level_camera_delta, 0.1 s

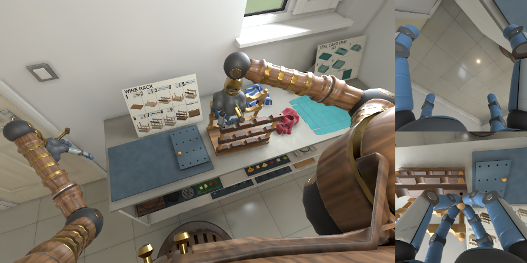R 123 632 478, 0 100 0, -86 0 50, 14, tips 0 -17 177, 17 0 177, 0 17 177, -17 0 177. L -639 817 357, 0 100 0, 95 0 30, 195, tips 0 110 179, 110 0 179, 0 -110 179, -110 0 179. Base. Head -18 56. Camera 942, 0 83 55, 100 0 0

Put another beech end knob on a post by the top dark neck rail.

R500504499500500500486t500517489i473499482m501473483r526501483 L500500500 B500500500
